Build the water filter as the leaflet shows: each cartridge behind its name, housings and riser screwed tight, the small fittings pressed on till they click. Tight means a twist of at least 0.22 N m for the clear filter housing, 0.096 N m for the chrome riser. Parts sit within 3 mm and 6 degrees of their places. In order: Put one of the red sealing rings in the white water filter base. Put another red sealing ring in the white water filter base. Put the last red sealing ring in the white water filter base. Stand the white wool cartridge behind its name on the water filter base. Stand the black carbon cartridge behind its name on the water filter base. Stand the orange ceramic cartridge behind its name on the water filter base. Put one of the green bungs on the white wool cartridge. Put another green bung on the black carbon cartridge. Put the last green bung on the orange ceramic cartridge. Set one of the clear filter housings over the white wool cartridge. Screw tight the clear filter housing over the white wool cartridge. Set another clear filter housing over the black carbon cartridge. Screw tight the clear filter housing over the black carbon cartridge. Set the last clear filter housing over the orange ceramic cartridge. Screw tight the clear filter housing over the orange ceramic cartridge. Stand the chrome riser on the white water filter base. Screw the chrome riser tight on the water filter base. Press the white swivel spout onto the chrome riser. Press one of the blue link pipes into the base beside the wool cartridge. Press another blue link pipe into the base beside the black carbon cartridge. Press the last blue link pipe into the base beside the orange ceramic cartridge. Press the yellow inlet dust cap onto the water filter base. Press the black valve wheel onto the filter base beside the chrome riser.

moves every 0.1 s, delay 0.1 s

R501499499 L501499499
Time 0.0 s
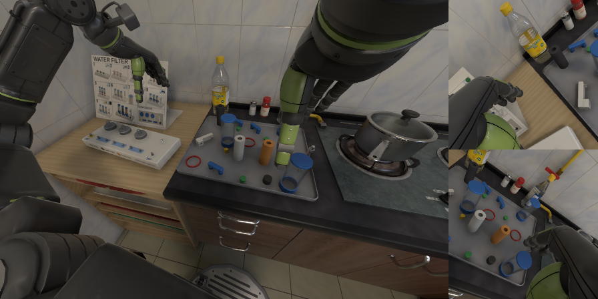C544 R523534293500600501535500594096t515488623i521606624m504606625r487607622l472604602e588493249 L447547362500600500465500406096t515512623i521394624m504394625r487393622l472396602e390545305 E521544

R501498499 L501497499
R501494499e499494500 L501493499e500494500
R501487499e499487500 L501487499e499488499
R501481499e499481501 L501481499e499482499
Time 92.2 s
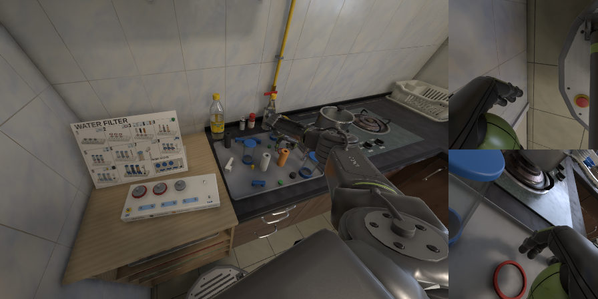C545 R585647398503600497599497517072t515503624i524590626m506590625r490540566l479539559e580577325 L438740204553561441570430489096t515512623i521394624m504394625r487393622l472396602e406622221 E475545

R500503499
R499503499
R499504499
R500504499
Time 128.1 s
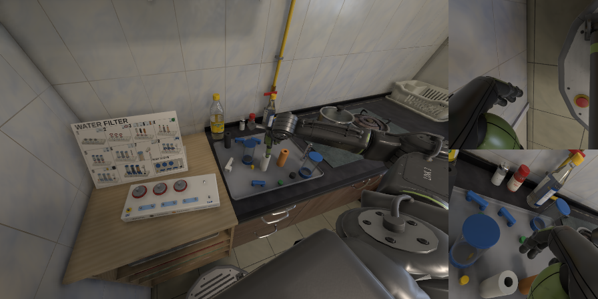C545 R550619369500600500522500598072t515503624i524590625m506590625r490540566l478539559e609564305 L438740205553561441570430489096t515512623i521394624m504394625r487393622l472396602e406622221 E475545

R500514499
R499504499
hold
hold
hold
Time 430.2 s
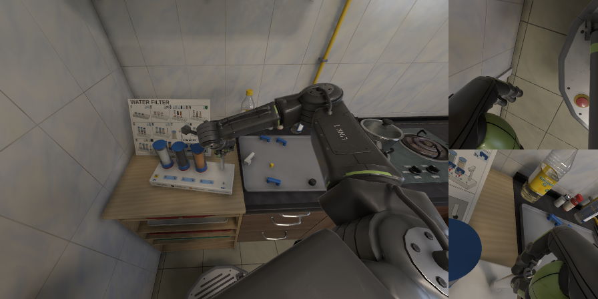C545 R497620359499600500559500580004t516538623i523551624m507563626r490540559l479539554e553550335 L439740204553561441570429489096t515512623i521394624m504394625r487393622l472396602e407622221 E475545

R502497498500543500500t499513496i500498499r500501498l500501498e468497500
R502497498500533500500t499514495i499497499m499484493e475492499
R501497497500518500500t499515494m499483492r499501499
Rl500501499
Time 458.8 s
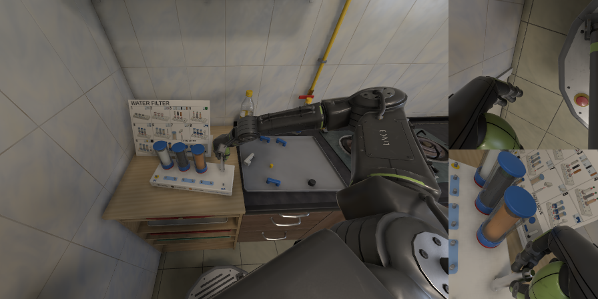C545 R498620358500600499437501577012t515532624i524555626m506563625r490541566l479539559e584547326 L439740204553561441570429489096t515512623i521394624m504394625r487393622l472396602e406621221 E475545

R498499500501544499500t502520493i497493496m500490496r500500497l500500498e472503514
R499499500501545499500t503526490i497490495m499486494
R499498501501545500500t502523491m499485494r500500497l501500497e461500514
R500498501501545500500r500500497
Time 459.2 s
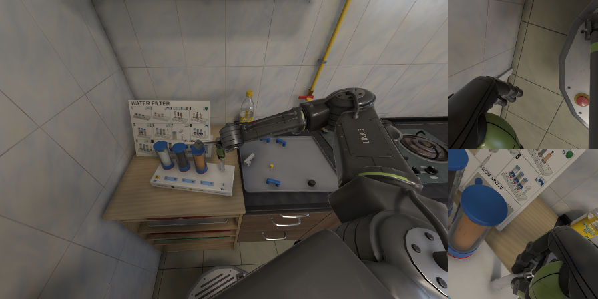C545 R497621358499600499497501600006t516537623i523552624m506562625r490541563l479539557e571549332 L439740204553561441570429489096t515512623i521394624m504394625r487393622l472396602e407622221 E475545

R500497501501545499500m500485493l501501498
R500497500500545499500t502524490m500484493r500500497l500500498e460504507
R501498500501544500500t501517494i499497499m500487495l500500498 Le498501500
R501497499501543500500t502518493i499496499m499486494r500501497l500500498
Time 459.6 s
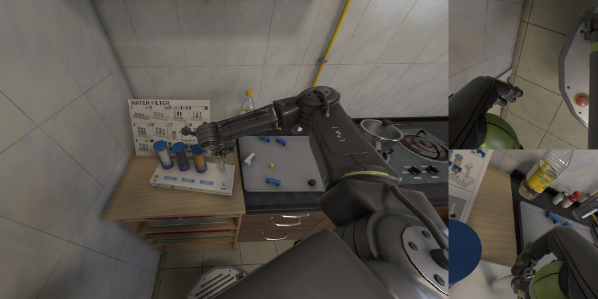C545 R497620359499600500559501580006t515537624i523552624m507563626r490540559l479540554e555550335 L439739204553561441570429489096t515512623i521394624m504394625r487393622l472396602e406621221 E475545

R501497499500536500500t501516494i499497499l500501498
R501498499500527500500t502518493i498494498m499484493r499501498l500501498e480498500
R501497498500515500500t502520492i498493497m499483492r499501498
Rt502523490i498492496m499482491l500501499
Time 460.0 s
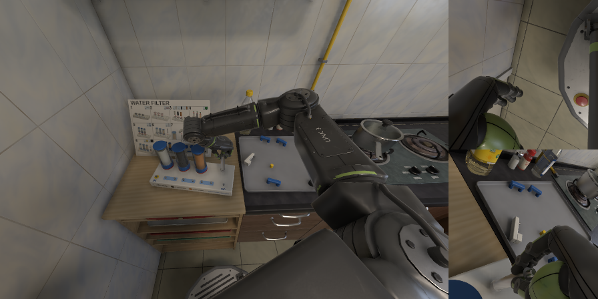C545 R498620359500600500587500550005t516537624i523552624m507563626r490542557l479541552e547551335 L439740204553561441570429489096t515512623i521394624m504394625r487393622l472396602e406621221 E475545

Rr500501499
Ri498492497m499481491
R501499498500500500500t501523490i498493497
hold
hold
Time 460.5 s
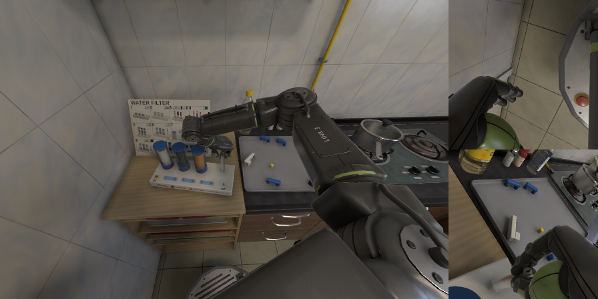C545 R498620359500600500587500549004t516538623i523551624m507563626r490542556l478542551e546551335 L439740204553561441570429489096t515512623i521394624m504394625r487393622l472396602e406621221 E475545

hold
R501498498499493500500t500519492i499495498m499483492
R501498497500486500500t500508497i500498499m499493497
R501498497500475500500t500499500i500501500m500501500
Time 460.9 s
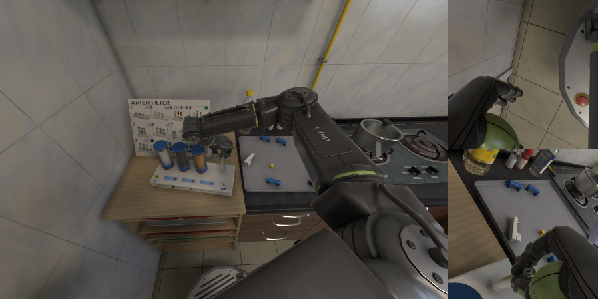C545 R498620359500600500582500557005t516538623i524551624m507563626r490542556l478542551e548550335 L439740204553561441570429489096t515512623i521394624m504394625r487393622l472396602e406621221 E475545

R501498497499465500500t500497500i500503500m500503500
R501499497499456500500t499495500i500504500m501504500e531488497
R502500497499451500500t499493500i501510500m500505499r500500503l500498502
R502499498499448500500i500512500m500502499r500499504l501497503
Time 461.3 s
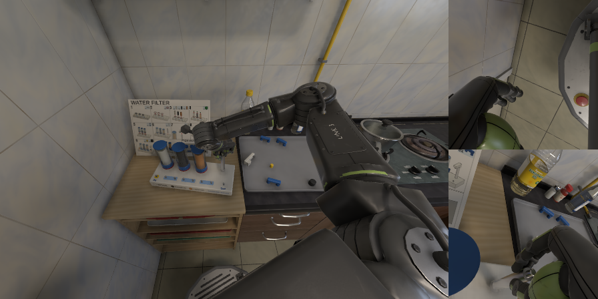C545 R497620358500600500537500593016t516532624i524558624m507568626r490542557l478541552e560546334 L439739204553561441570429489096t515512623i521394624m504394625r487393622l472396602e406621221 E475545

R502499498499447500500t499496501i499509501m500498499r500497504l500498505e547494489
R503500498499447500500i499503501r500499505
R502500497499448501500r500499504l500500502
R502500497499452501500r500500504l501500502
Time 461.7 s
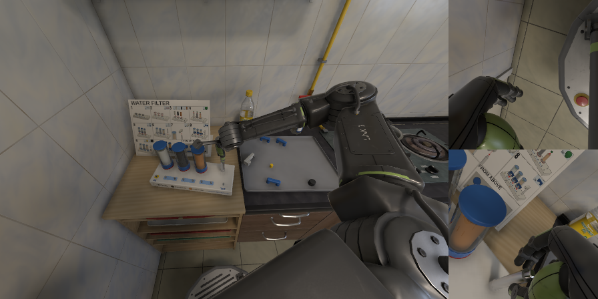C545 R498620358501600499472501596023t515528624i523566625m507566625r490540562l478539556e574545331 L439740204553561441570429489096t515512623i521394624m504394625r487393622l472396602e406621221 E475545

R503498498500455501500m499499500e525491487
R502498499500460501500r500500502l501500502
R501498499500466501500l500500502e511498494
R500498499500476502500
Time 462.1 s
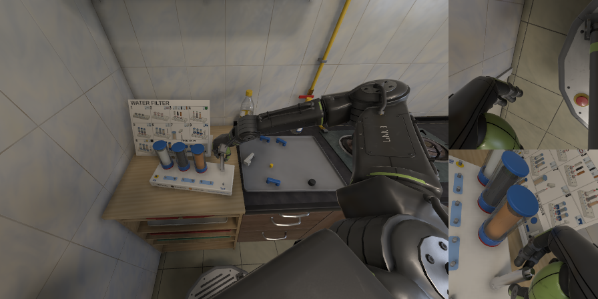C545 R498620358501600499422502562023t515528625i523566625m506565625r490540566l479539558e584543326 L438739205553561441570429489096t515512623i521394624m504394625r487393622l472396602e406621221 E475545

R501498500e505506498
hold
R500499498500500500500
hold
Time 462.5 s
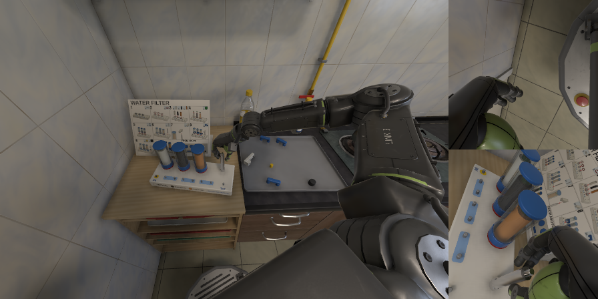C545 R498620358500600499413500549023t515528625i523566625m506565625r490540566l478539559e586544325 L438739204553561441570430489096t515512623i521394624m504394625r487393622l472396602e405621221 E475545

Rt500505500i500495500m500495500
R499499499501502500500
R499499499500504500500t500505500i500495500m500495500
R499499499500506500500t500505500i500495500m501500500
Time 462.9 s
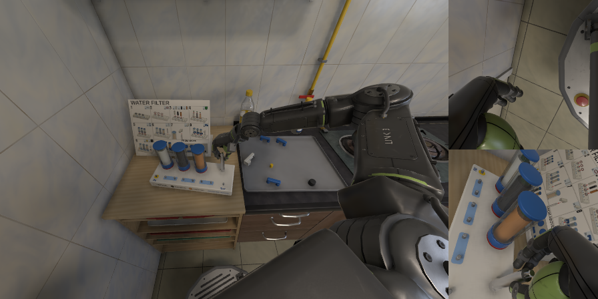C545 R498620358500600500414500552014t515532625i523561625m506562626r490540566l478539559e586544325 L438739204553561441570429489096t515512623i521394624m504394625r487393622l472396602e406621221 E475545

R500499499500510500500t500500499i500495500
R499499499500516500500i500495500
R499500498500524500500
R499500499501531499500t501510498i500497499m499495498r500500499l500500499
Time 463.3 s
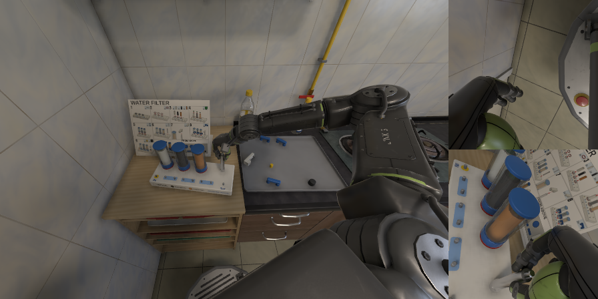C545 R498620358500600499425501566013t515532624i524556626m507563626r490540566l478539559e586545325 L438739204553561441570429489096t515512623i521394624m504394625r487393622l472396602e406621221 E475545

R499499499501537499500t501516496i499495497m499492497r500500497l501500497e480503510
R499498499501539500500t502520494i498492496m499490496
R498498500501540500500t502521492i498492496m499488495r500500497l501501497
R499498500501539500500t502522491i498492497m499486494r500500497e467502512
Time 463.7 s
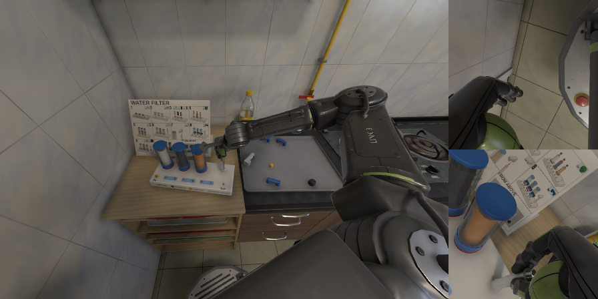C545 R497620358500600500477500597007t515537624i523553624m506562626r490540563l479539556e575548330 L439739205553561441570429489096t515512623i521394624m504394625r487393622l472396602e406621221 E475545

R499498500501539500500t502524490i498492497m500485493r500500497l501501498
R499498500501539500500r500500497l500500498e463501510
R500498500500539500500t502521491i499494497r500500497l500500498
R500498500500539500500t503524490i499493497m499484493l500500498
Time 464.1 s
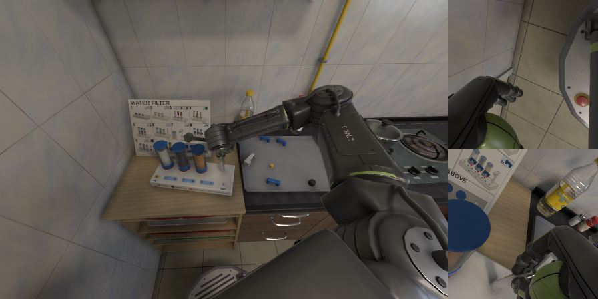C545 R497621358499600500534500594005t515538623i523551624m507563626r490540559l479540553e561550334 L439740204553561441570429489096t515512623i521394624m504394625r487393622l472396602e407622221 E475545

R500498500500535499500t502523490m498483492r500501498l500501498e470505504
R500497499501528499500i499495498
R501498498501519500500i499497499m499482491l500501499
R501498498m500480491r499501499l500501499
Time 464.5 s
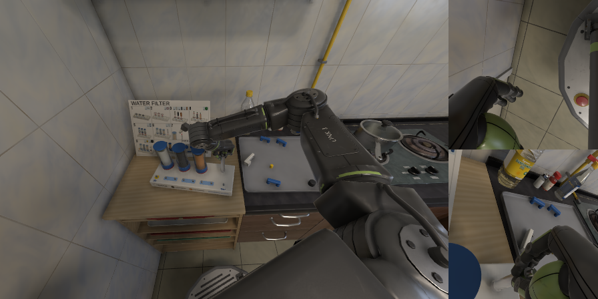C545 R497621359500600500570500571003t516539623i523550623m506564626r490541557l479541552e552552335 L439740204553561441570429489096t515512623i521394624m504394625r487393622l472396602e407622221 E475545

hold
hold
R500498498499495500500t500517493i499498499m498484493r500501499
R500498498499488500500t500506498i500499500m499494498r500501500
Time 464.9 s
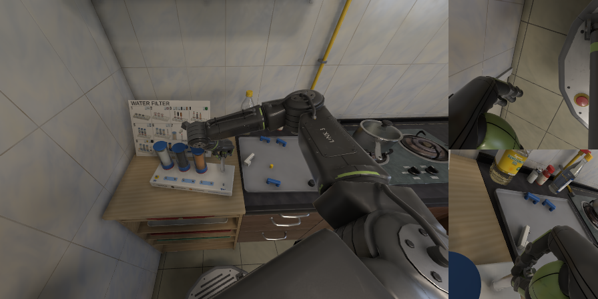C545 R497621359500600500571500570003t516539623i523550623m508564626r490541556l478542551e551552335 L439740204553561441570429489096t515512623i521394624m504394625r487393622l472396602e407622221 E475545

R501498498499478500500t500499500i500501500m500501500r500500501
R501498498499468501500t500497500i500503500m501503500e524491497
R501499498499460501500t500495500i500505500m501504499r500499500
R502499497499455500500t499491500i501512501m500504499r500500503l500498504
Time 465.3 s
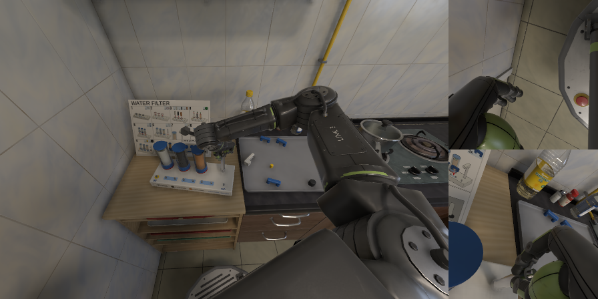C545 R497620358500600499541501591008t516537623i523552623m508567627r490542557l478542551e557549335 L439740204553561441570429489096t515512623i521394624m504394625r487393622l472396602e407621221 E475545

R503499498500453500500t499493501i501514502m499501499r500499504l500499503e541495490
R503500498500453501500m499497500l501498506
R502500498499453501500i500503501m499496500r500498504l501499504
R502500498499454501500l500500503
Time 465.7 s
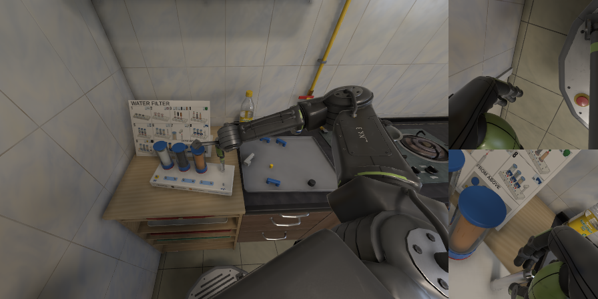C545 R497621358501600499475501597023t515529624i524566625m507567626r490540561l479539556e574548331 L438740204553561441570429489096t515512623i521394624m504394625r487393622l472396602e406622221 E475545

R502499499500461501500r500500502l500500502e525496488
R501498499500470501500r500500502l500500502
R500498499500483501500
Rr500500502
